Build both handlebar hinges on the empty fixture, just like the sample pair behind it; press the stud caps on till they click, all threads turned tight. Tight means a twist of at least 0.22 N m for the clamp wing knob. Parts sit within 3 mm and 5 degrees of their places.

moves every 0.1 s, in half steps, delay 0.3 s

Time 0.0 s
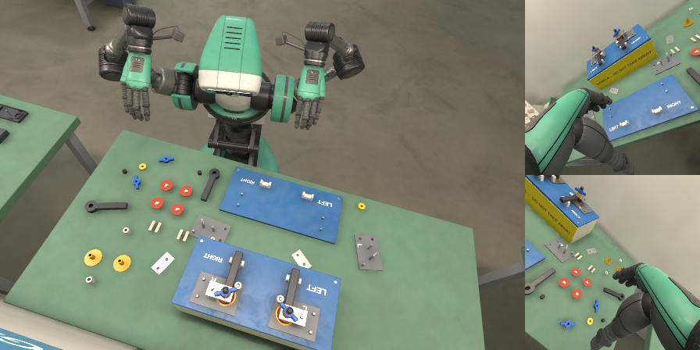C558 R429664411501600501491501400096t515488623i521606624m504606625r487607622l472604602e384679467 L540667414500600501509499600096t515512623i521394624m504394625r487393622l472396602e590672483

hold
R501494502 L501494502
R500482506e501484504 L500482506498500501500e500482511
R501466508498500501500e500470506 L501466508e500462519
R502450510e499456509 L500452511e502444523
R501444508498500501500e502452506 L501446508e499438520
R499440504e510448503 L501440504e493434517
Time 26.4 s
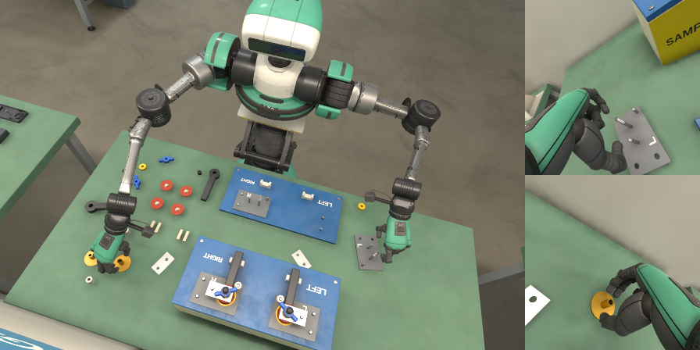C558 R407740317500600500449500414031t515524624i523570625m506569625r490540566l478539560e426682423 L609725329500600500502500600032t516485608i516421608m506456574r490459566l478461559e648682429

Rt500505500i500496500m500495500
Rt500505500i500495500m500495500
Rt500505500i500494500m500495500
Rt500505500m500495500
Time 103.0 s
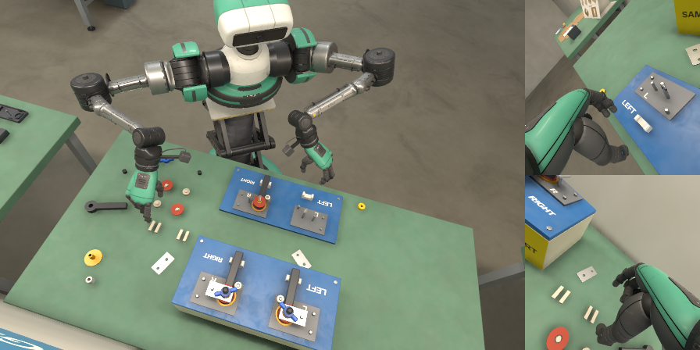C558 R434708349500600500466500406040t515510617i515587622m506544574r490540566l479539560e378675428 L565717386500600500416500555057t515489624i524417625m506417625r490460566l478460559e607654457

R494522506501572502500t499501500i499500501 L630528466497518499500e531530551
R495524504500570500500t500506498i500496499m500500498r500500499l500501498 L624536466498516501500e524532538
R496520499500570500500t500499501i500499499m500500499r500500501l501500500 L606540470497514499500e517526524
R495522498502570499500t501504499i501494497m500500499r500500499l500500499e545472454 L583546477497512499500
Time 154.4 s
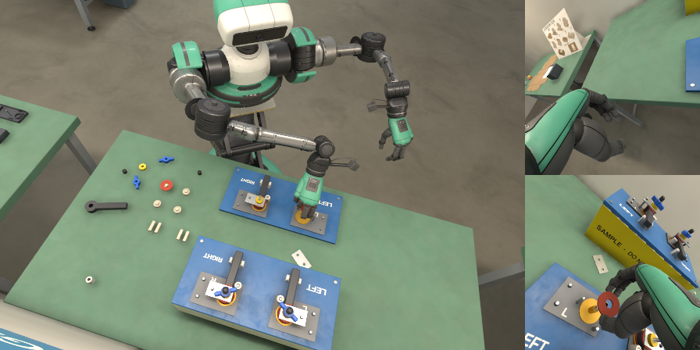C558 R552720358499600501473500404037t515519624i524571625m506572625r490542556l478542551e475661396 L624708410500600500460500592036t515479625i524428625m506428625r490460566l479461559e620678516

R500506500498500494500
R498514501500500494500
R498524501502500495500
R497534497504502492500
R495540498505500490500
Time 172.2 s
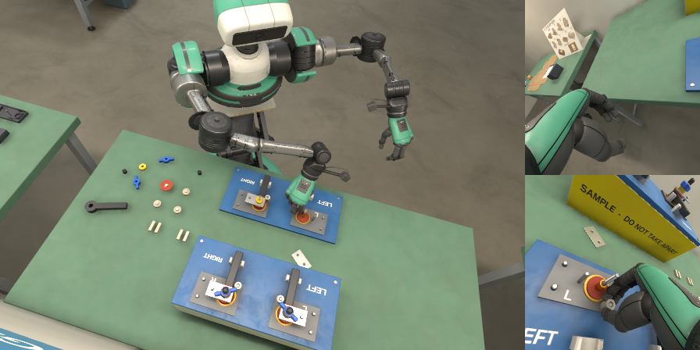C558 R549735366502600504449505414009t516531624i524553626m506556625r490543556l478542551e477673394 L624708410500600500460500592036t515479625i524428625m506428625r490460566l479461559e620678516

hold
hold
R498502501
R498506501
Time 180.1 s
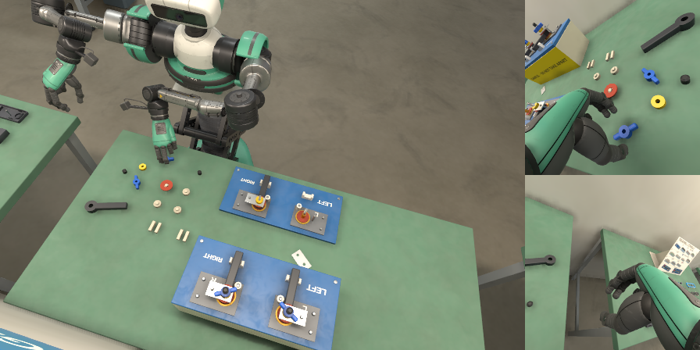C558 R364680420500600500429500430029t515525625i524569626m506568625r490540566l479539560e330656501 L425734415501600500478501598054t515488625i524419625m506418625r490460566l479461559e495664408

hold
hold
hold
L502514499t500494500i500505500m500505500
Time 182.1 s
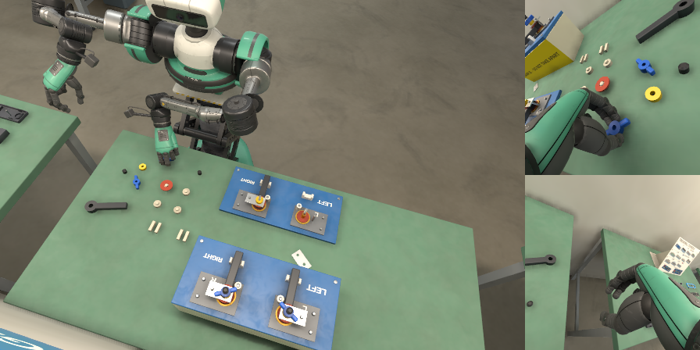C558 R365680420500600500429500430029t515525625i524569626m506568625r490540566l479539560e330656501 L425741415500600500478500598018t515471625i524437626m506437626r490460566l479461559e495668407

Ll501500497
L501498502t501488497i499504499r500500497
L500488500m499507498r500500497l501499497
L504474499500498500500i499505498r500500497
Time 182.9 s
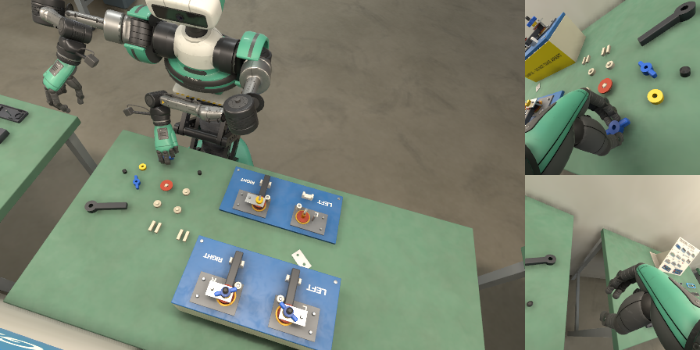C558 R364680420500600500429500430029t515525625i524569626m506568625r490540566l479539560e330656501 L427736414500600500476500597016t515469625i523437625m506437626r490460560l479460554e497666407

L603466448500474500500t500485495i499506498m500509496e595460517
L605470449499472498500
L605476449499472498500r499499499l500499499
L604474448499474498500
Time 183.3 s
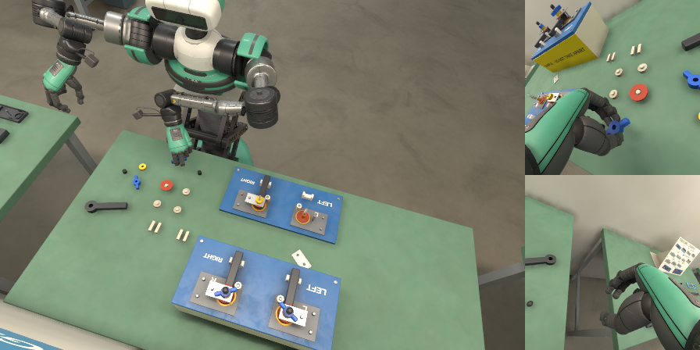C558 R365680420500600500429500430029t515525625i524569626m506568625r490540566l479539560e330657501 L445728405500600500460500592016t515468625i523438625m506437626r490459557l479459552e515657409

L606474447499474498500r500498499e592498537
L607474449499474498500e585500542
L605474449499472498500e581506543
L605476449499472498500e571514543
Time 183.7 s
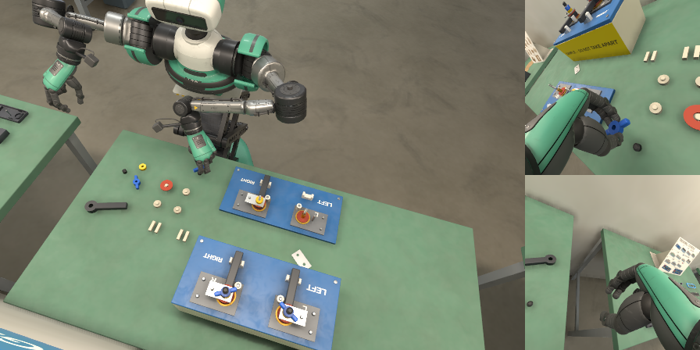C558 R365680420500600500429500430029t515525625i524569626m506568625r490540566l479539560e330657501 L467723393500600499443501582016t515469625i523438625m507438625r490458556l478458551e536657415

L603474448500474500500e562516543
L604474448500474500500e556516544
L604478448499474498500e546514539
L601484451499474498500e537516533
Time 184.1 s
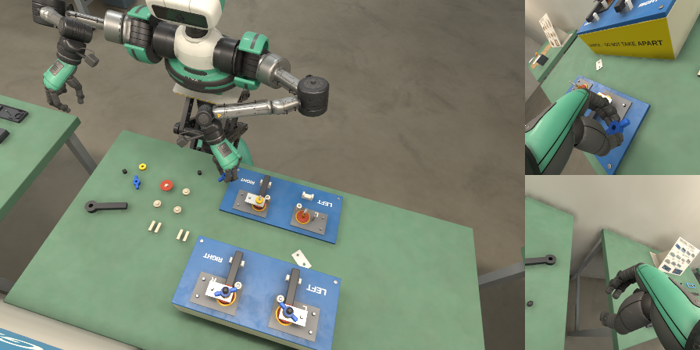C558 R365680420500600500429500430029t515525625i524569626m506568625r490540566l479539560e330656501 L488717383500600500428500570016t515469625i523438625m507438625r490457556l478458551e552659424

L585498459499478498500e525518523
L565514468499482498500e516516514
L536520481499490498500e506506506
R500498500 L512518493t501489497i500503499m499507497r499500500e503504501
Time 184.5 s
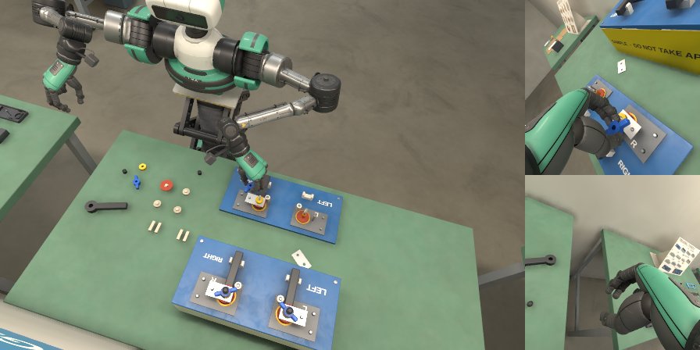C558 R365680420500600500429500430029t515525625i524569626m506568625r490540566l479539560e330656501 L509714372500600500417500556016t515469625i523438625m507438625r490457556l478458551e560663431

L500510500
hold
hold
hold
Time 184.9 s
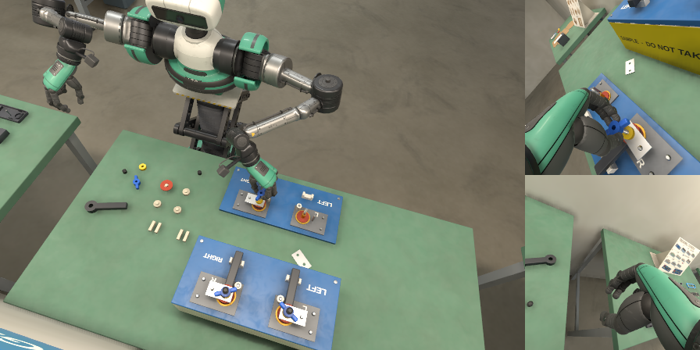C558 R365680420500600500429500430029t515525625i524569626m506568625r490540566l479539560e330656501 L513718370501600500415501552016t515469625i524438625m506437625r490457556l478458551e562664432

hold
hold
hold
L498498501
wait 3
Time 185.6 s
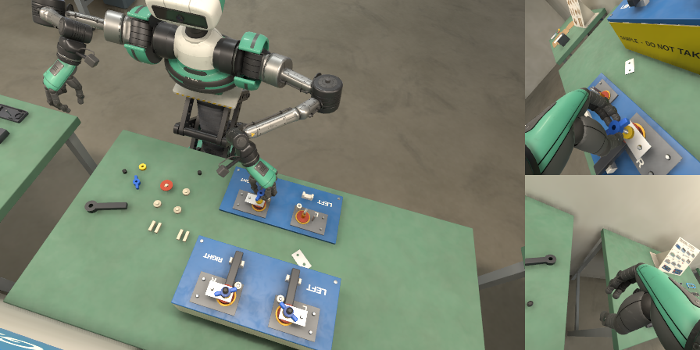C558 R365680420500600500429500430029t515525625i524569626m506568625r490540566l479539560e330656501 L513718370501600500415501552016t515469625i524438625m506438625r490457556l478458551e561664432

L500500500502498499500
L499502498505498496500
L499504496504500494500
L499506498
L500506500502500499500
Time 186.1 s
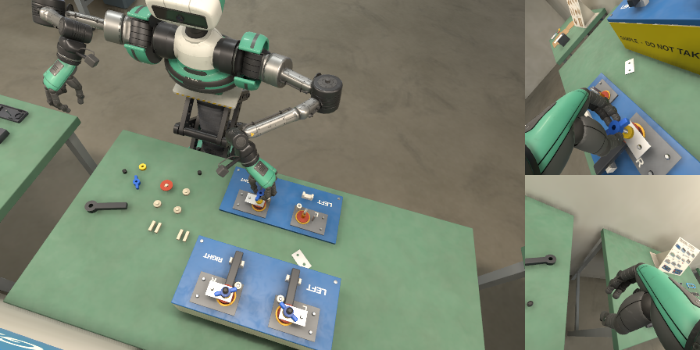C558 R365680420500600500429500430029t515525625i524569626m506568625r490540566l479539560e330656501 L513718370502600501414501552016t515469625i524438625m506438625r490457556l478458551e560664431

L501504502
L501504502
L500506500t499489497m500508497
L500506500
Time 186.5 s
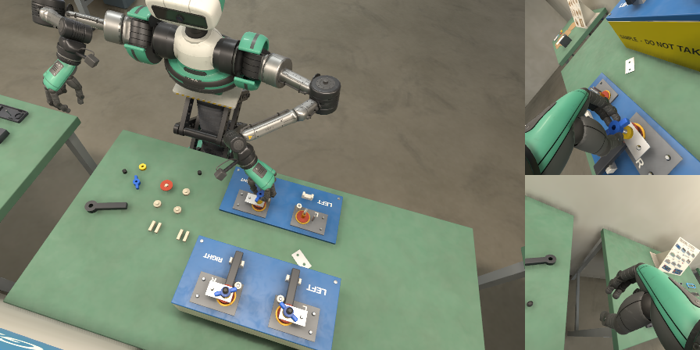C558 R365680420500600500429500430029t515525625i524569626m506568625r490540566l479539560e330656501 L513719369504600503414502552016t515469625i524438625m506438625r490457556l478458551e560664430

L500508500
L500508500
L500508500
L500508500
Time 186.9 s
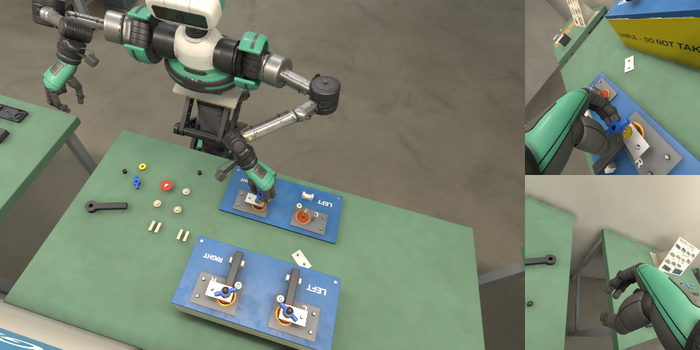C558 R365680420500600500429500430029t515525625i524569626m506568625r490540566l479539560e330656501 L513721369504600503414502552016t515469625i524438625m506438625r490457556l478458551e560664430

L500510500
L500510500
L500508500
L501508502
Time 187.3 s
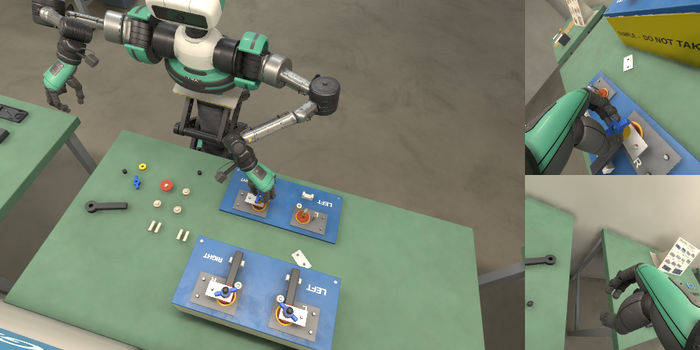C558 R365680420500600500429500430029t515525625i524569626m506568625r490540566l479539560e330656501 L513723369504600503414502552016t514469625i524438625m506437625r490457556l478458551e560665430

L501506502
L500504500500516500500
L500502500501544502500t501488496i499504499m500509496
L500500500500498500500t501486496i499505499m500510496
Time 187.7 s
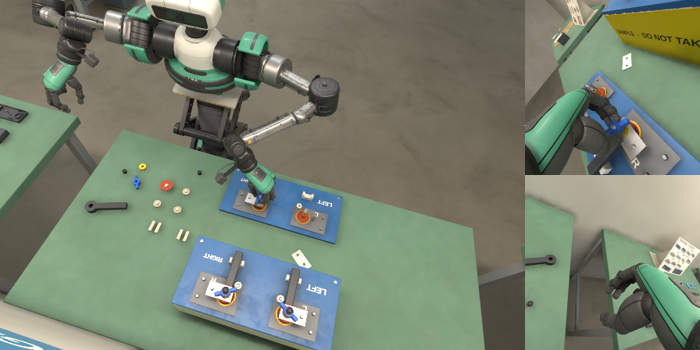C558 R365680420500600500429500430029t515525625i524569626m506568625r490540566l479539560e330656501 L513725369504600503414502552016t515469625i524438625m506437625r490457556l478458551e560665430

Lt501485496
L497500499
hold
hold
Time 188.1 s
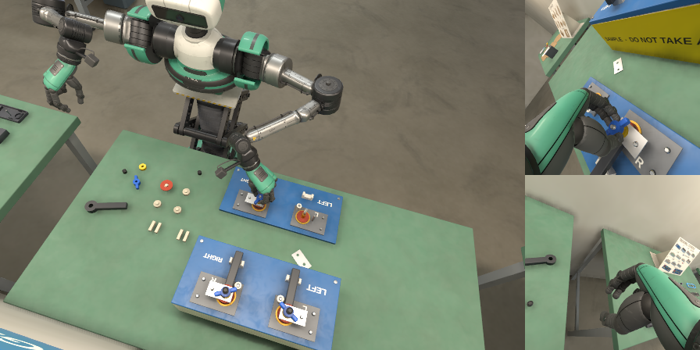C558 R365680420500600500429500430029t515525625i524569626m506568625r490540566l479539560e330656501 L513725369504600503417502555016t515469624i524438625m506438625r490457556l478458551e560666430

hold
L500500500500530500500t501487496i499504499
L500500500501554502500t501489497i500502499m499509496
L500500500501542502500i500503499
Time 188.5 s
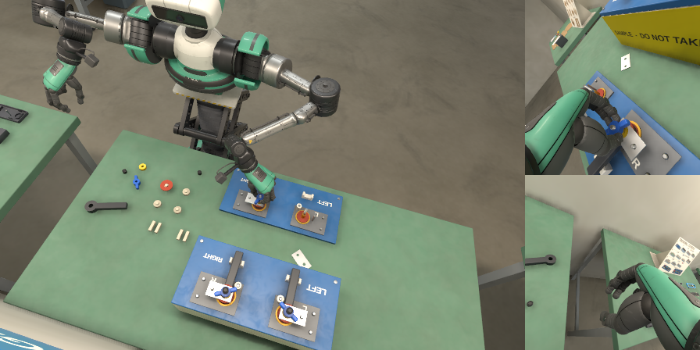C558 R365680420500600500429500430029t515525625i524569626m506568625r490540566l479539560e330656501 L513725369504600503416502554016t514469625i524439625m506437625r490457556l478458551e560666430

L500500500500518500500
Lm500508497
Lt499489497
Lt499492498i499502500m500506498
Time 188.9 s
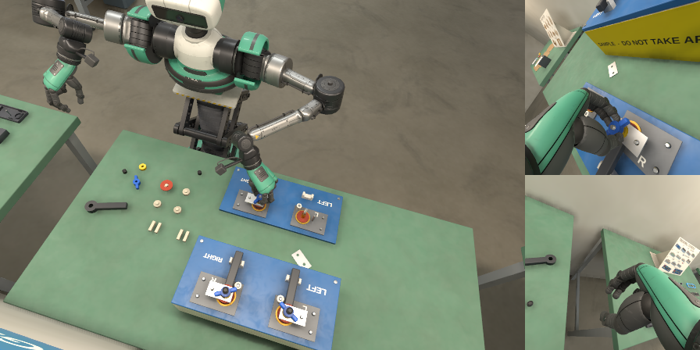C558 R365680420500600500429500430029t515525625i524569626m506568625r490540566l479539560e330656501 L513725369504600503433501574016t516469625i524438625m506438625r490457556l478458551e565669435

L503502497497500503500t500497499i500501500m500502499
L507504495496500506500t500501500i500499500m500500499
L508504497499494504500t500501500m500498500
L508504497504488505500t500501500i500497500
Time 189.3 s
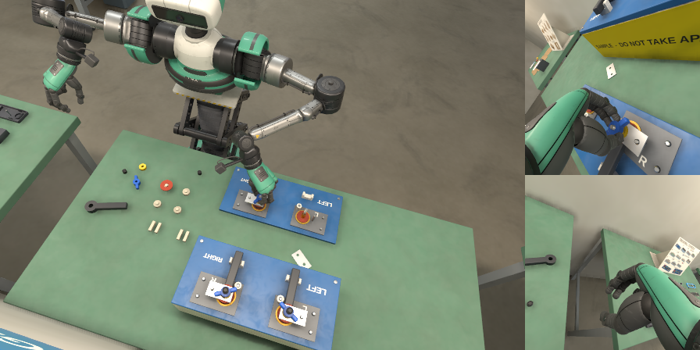C558 R365680420500600500429500430029t515525625i524569626m506568625r490540566l479539560e330656501 L513725369504600502433501574017t515469625i524438625m506438625r490457556l478458551e565669436

L506504498504484505500i500497500m500497501
L505504502504484505500t500504499i500494500m500494500r500501501l500501501e495492493
L505504502504484505500t500509499i500489500m500489500r500501502
L507502502504484505500t500514498i500486500m500487500r500502506l501502505
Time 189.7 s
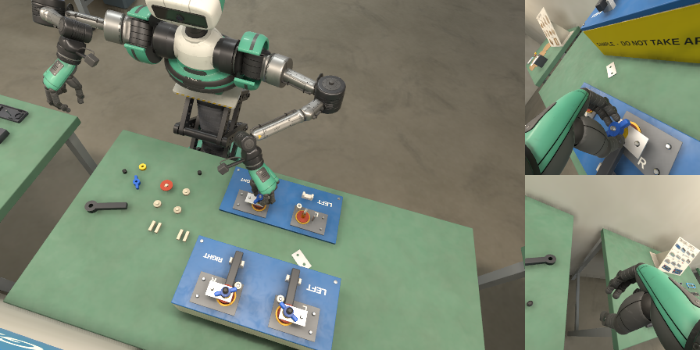C558 R365680420500600500429500430029t515525625i524569626m506568625r490540566l479539560e330656501 L514725369500600503429498571023t515474625i524436625m506436625r490457556l478458551e566669436

L507504502504482505500t500509499i500491500r500501504l501501504
L507504502504482505500t500504500l501502504
L508504499504484505500t500500501m501498500r500500502l501501503
L508502499504486505500
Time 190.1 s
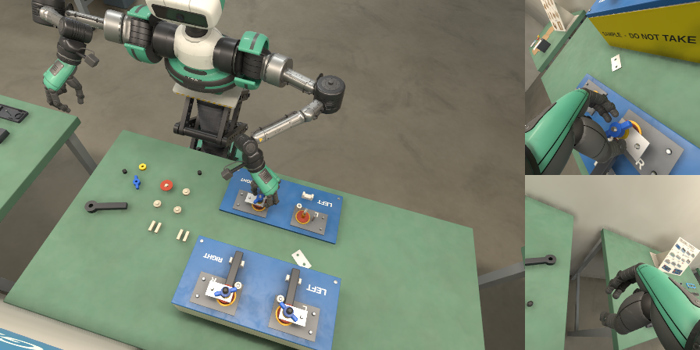C558 R365680420500600500429500430029t515525625i524569626m506568625r490540566l479539560e330656501 L515726369496600505422493562047t515485624i524423625m506424625r490459560l478460554e565668435

L506500500503490503500t500499500r500500502
L503500501r500500502l500500501
Lr500500502
Lr500500502l500499501
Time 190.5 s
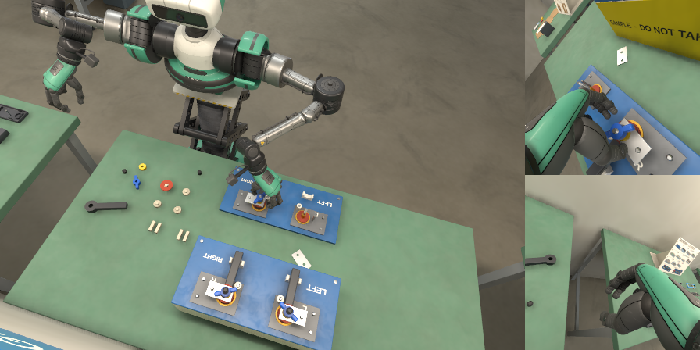C558 R365680420500600500429500430029t515525625i524569626m506568625r490540566l479539560e330656501 L517727369491599507415489552051t515486624i524421625m507421625r490459563l479462558e564668435

hold
hold
Lr500501501
L502500499
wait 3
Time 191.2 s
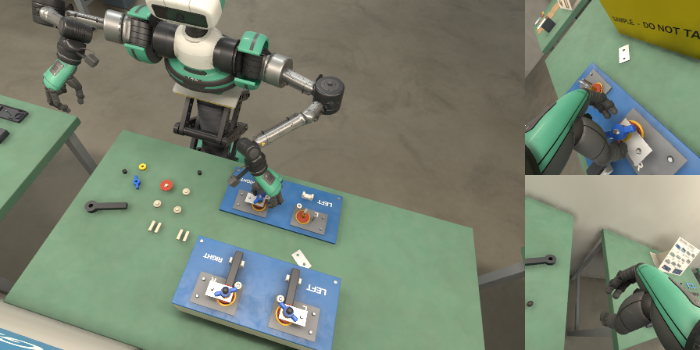C558 R365680420500600500429500430029t515525625i524569626m506568625r490540566l479539560e330656501 L517727369491599508415489551050t515486624i524421625m507421625r490460566l479461559e564668435

L524500508
L547500513
L554500497
L545500471
L524502449500500500500
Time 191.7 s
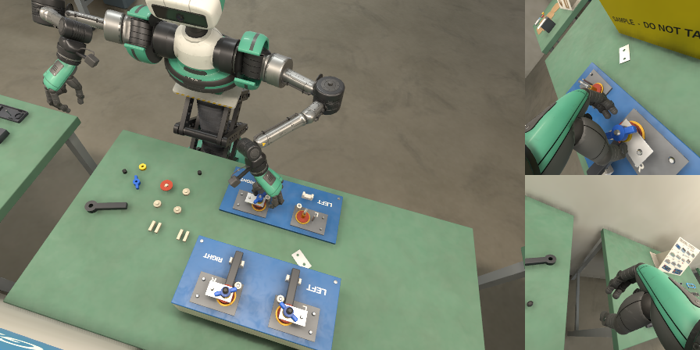C558 R365680420500600500429500430029t515525625i524569626m506568625r490540566l479539560e330656501 L520727370492599508415489551050t515486624i524421625m507421625r490460566l479461559e567670438

L496500442t500496500
L469500454e467480456
L451500475t502497500e469478462
L444500505
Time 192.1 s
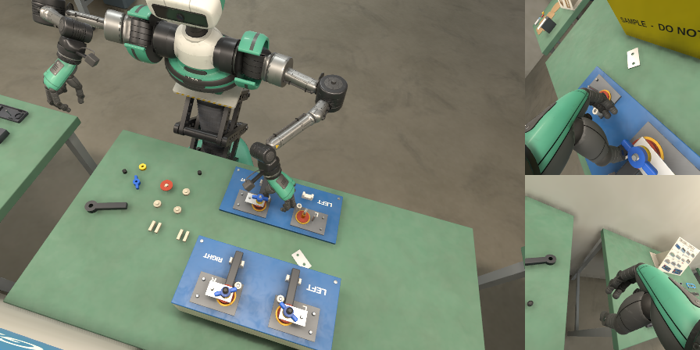C558 R365680420500600500429500430029t515525625i524569626m506568625r490540566l479539560e330656501 L527727364491599508415488551052t513488624i524421625m507421625r490460566l479461559e566670436

L451500528t503501501
L473498548
L499500558t501504501
L528500549t499504500
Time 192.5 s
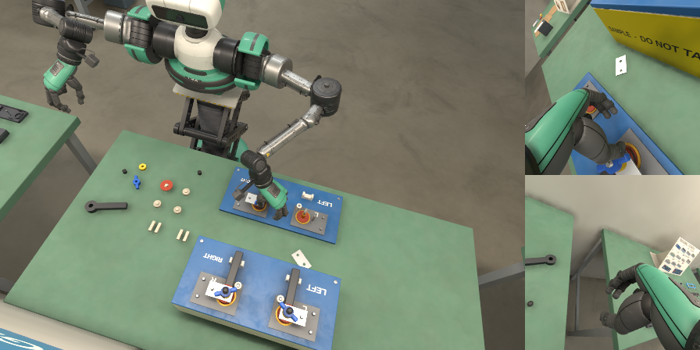C558 R365680420500600500429500430029t515525625i524569626m506568625r490540566l479539560e330656501 L518728360491599508415489551046t515482624i524421625m507421625r490460566l479461559e561667431

L549500531t497504500
L556498501
L551498475t495499499
L530500453
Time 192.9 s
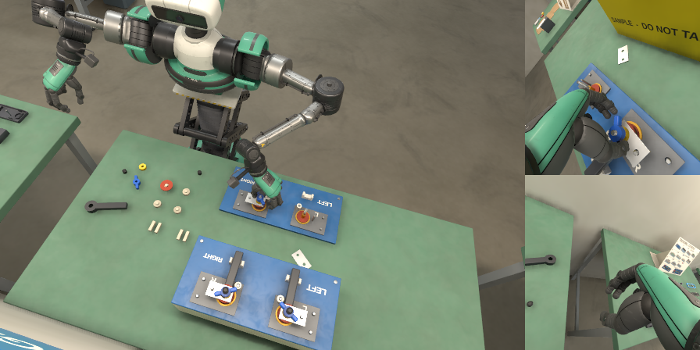C558 R365680420500600500429500430029t515525625i524569626m506568625r490540566l479539560e330656501 L519728370491599507415489551051t519486625i524421625m507421625r490460566l479461559e567670438

L505500443t498495499e480482469
L475500449t501495500
L454498468t503495500
L444500497
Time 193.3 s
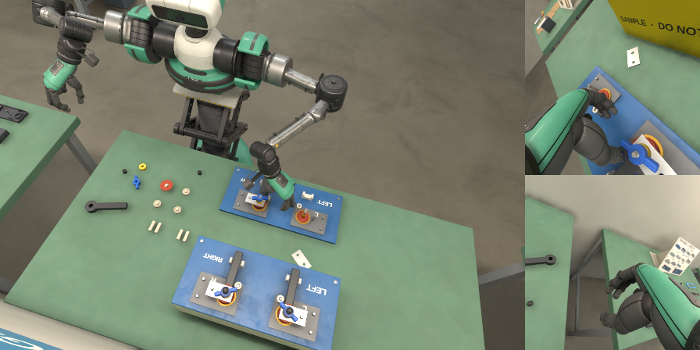C558 R365680420500600500429500430029t515525625i524569626m506568625r490540566l479539560e330656501 L527728364491599508415488551054t512489624i524421625m507421625r490460566l479461559e566670437

L447500523t504500500
L468500546t503502501
L492500556t502504501
L523498551t500505501
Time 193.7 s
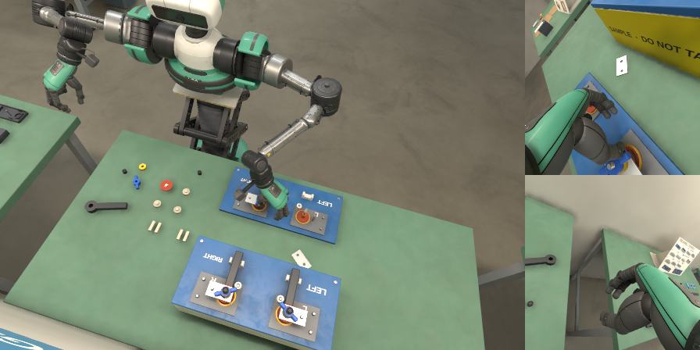C558 R365680420500600500429500430029t515525625i524569626m506568625r490540566l479539560e330656501 L518728360491599508415489551046t513481624i524421625m507421625r490460566l479461559e561667431

L545498537
L557498509t496503500
L555500482
L536500457t496497499
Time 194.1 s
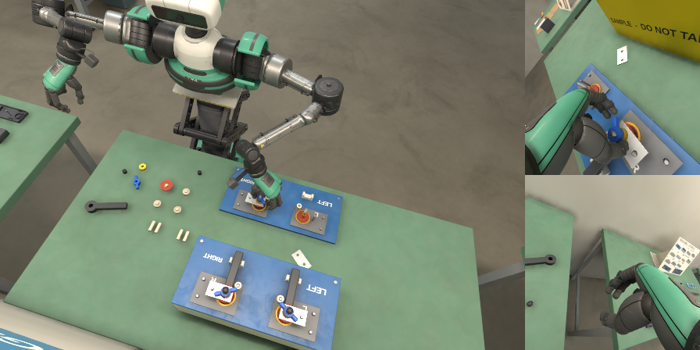C558 R365680420500600500429500430029t515525625i524569626m506568625r490540566l479539560e330656501 L518727370491599507415489551050t519486625i524421625m507421625r490460566l479461559e567670437

L509500443e481484471
L481500447t499495499e470476458
L458500460t502495500
L445500490
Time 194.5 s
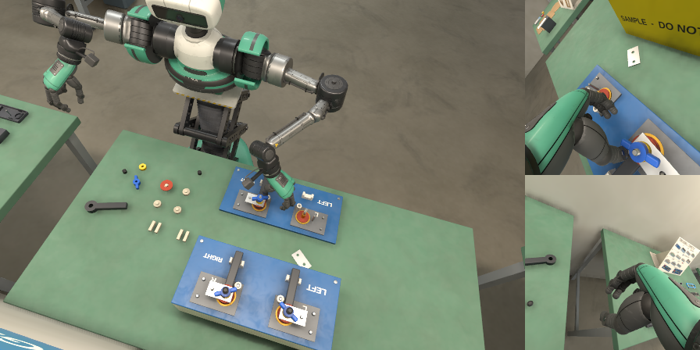C558 R365680420500600500429500430029t515525625i524569626m506568625r490540566l479539560e330656501 L527727365491599508415488551054t513489624i524421625m507421625r490460566l479461559e567670437

L444500516t504499501
L462500541t504502501
L486500556
L517498553t500505500
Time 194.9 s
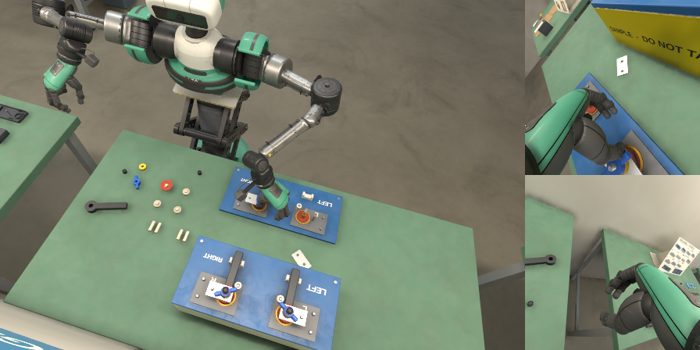C558 R365680420500600500429500430029t515525625i524569626m506568625r490540566l479539560e330656501 L519728360491599508415489551046t513482624i524421625m507421625r490460566l479461559e561667431

L540498541t498505500
L554498515t496504500
L555500489
L540500462t496497500
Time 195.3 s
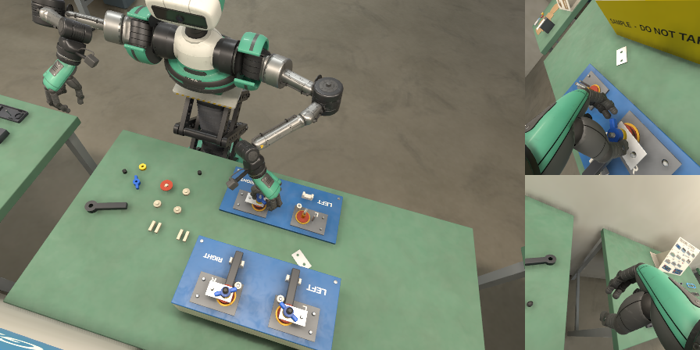C558 R365680420500600500429500430029t515525625i524569626m506568625r490540566l479539560e330656501 L518727369491599507415489551050t519485625i524421625m507421625r490460566l479461559e566670437

L519500446e486488478
L489500446t499494499e471478461
L463500456
L445500484t503496500
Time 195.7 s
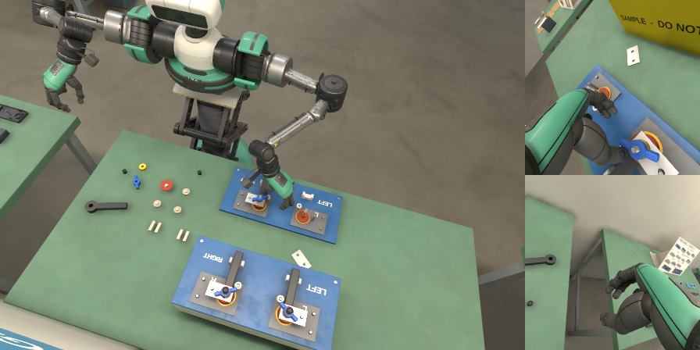C558 R365680420500600500429500430029t515525625i524569626m506568625r490540566l479539560e330656501 L527727366491599508415488551054t513490625i524421625m507421625r490460566l479461559e567670438

L444500510t504499500
L458498536t504501501
L475498549t503503501
L490500538t501504501
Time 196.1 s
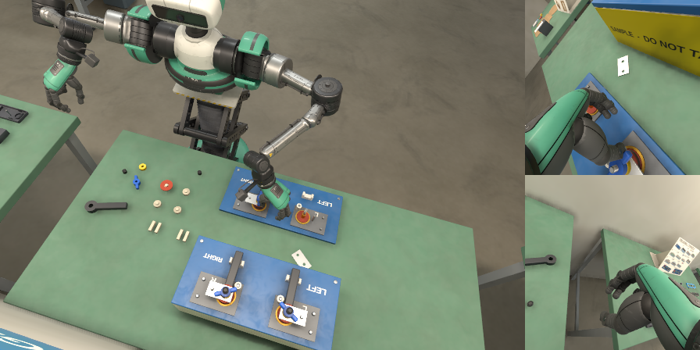C558 R365680420500600500429500430029t515525625i524569626m506568625r490540566l479539560e330656501 L520728359491599508415488551046t512482624i524421625m507421625r490460566l479461559e561667431

L497500516t499504500
Lt498504500
Lt497504500
L503498503
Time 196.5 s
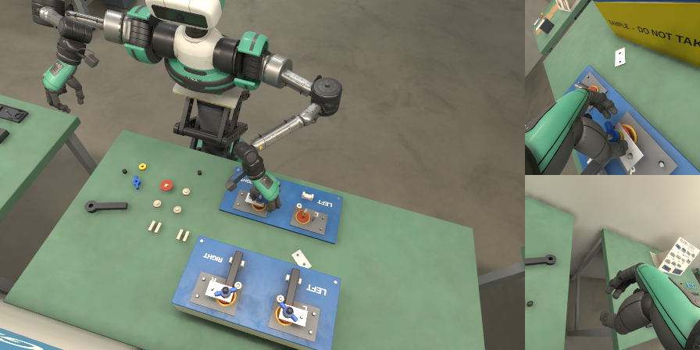C558 R365680420500600500429500430029t515525625i524569626m506568625r490540566l479539560e330656501 L515728367491599507415489551047t518483625i524421625m507421625r490460566l479461559e562668432

L519498517t497502500
L534498528
L530498523t496500499
L512498509
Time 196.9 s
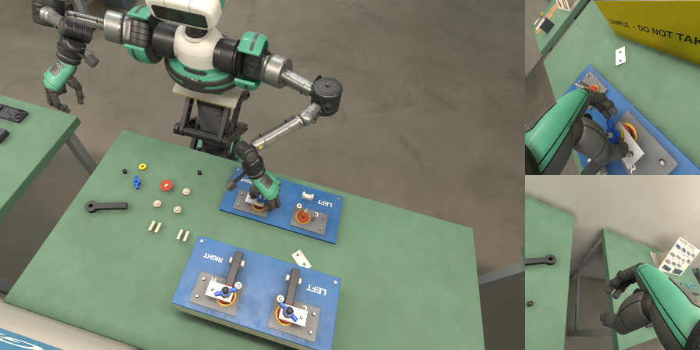C558 R365680420500600500429500430029t515525625i524569626m506568625r490540566l479539560e330656501 L515728367491599508415489551051t517486625i524421625m507421625r490460566l479461559e564668434

L487498498495500493500
L470496494493500486500t497497500
L466496495493500486500t499497500e473482467
L471496498493500488500t501498500e477482472
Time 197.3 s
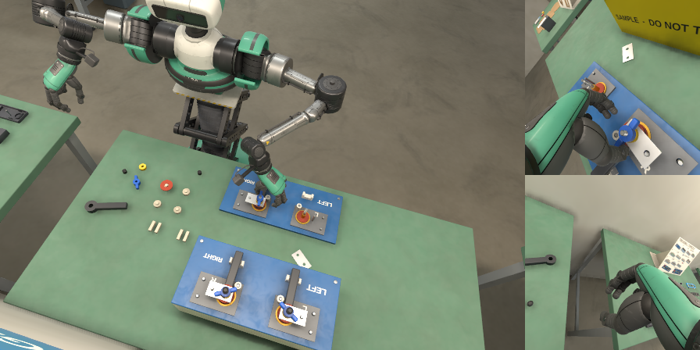C558 R365680420500600500429500430029t515525625i524569626m506568625r490540566l479539560e330656501 L520727371491599507415489551053t515489624i524421625m507421625r490460566l479461559e566669436

L483496500t502499500e486490484
Le496498495
hold
hold
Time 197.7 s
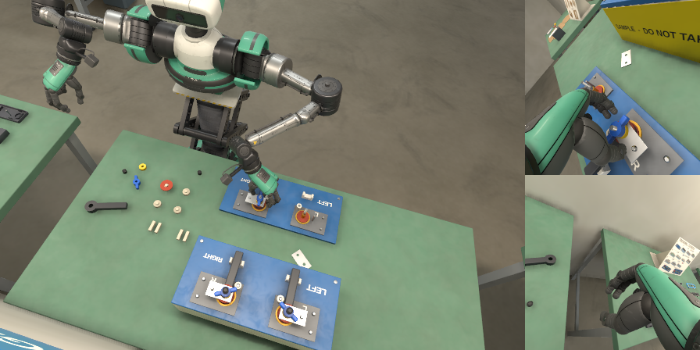C558 R365680420500600500429500430029t515525625i524569626m506568625r490540566l479539560e330656501 L514727370501600501414500552050t514486624i524421625m507421625r490460566l479461559e561666431

L500500500500502500500t500497500i500503500m500503500
L500498500t500495500i500505500m500505500
Lm500505500
Lt500496500i500505500m500505500
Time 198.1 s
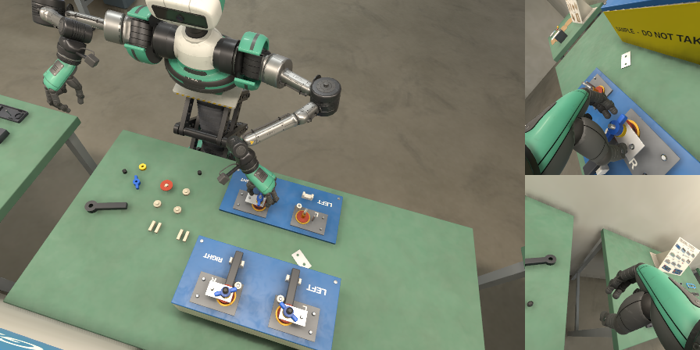C558 R365680420500600500429500430029t515525625i524569626m506568625r490540566l479539560e330656501 L514727369501600501414500552050t515486624i524421625m507421625r490460566l479461559e561666431

Lt500497500i500504500m500505500
Lt500497500i500504500m500505500
Lt500497500i500504500m500505500
Lt500497500i500504500m500505500
